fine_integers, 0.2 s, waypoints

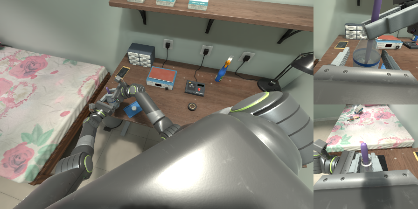R 638 -5 197, 63 65 -42, 72 -70 0, 26. L 653 -20 131, 58 -81 -4, -82 -58 0, 85. Camera 117 -34 776, 46 -26 -85, -49 -87 0
63833,-538,19667,-21625,-9155,-13770,2646,65255,-2015,13071,16899,-8733,16161,8460

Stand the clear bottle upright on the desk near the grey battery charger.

63853,-559,19765,-21610,-9155,-13796,2279,65232,-2006,13050,16927,-8729,16147,8499
